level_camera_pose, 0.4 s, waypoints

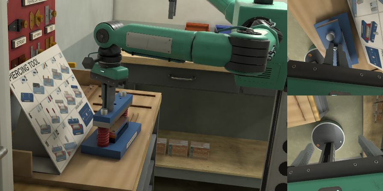R 140 225 1873, 0 100 0, 16 1 99, 110. L -77 410 1149, 1 100 0, -72 0 69, 8. Base. Camera 566, 2 31 95, 100 -6 0
R535556718500600500516501599110 L481602537501600500428500569008 B500500500

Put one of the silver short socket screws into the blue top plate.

R535556718500600500516500599110 L481602537501600500488500599000
